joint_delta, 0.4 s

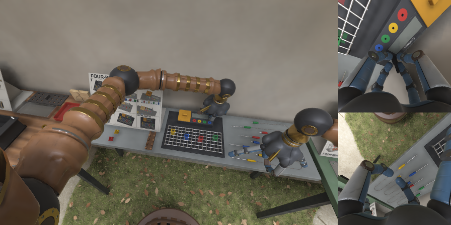R joints 82 86 -103 139 77 -85 58, 437 -350 128, 0 0 -100, 100 1 0, 16, tips 0 -18 163, 146 0 158, 0 18 163, -146 0 158. L joints 7 79 -99 84 62 -77 -14, 727 -141 61, 30 0 -95, 10 99 3, 24, tips 0 22 179, 21 0 179, 0 -22 179, -21 0 179. Torso joints 384. Base. Camera 113 9 764, 63 11 -77, 17 -99 0

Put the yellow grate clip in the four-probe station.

R500500500500500500500501t500500500i501500500m500501500r499500500 L506441568501438446936500t500500500i500500500m500500500r500500499 B500500500
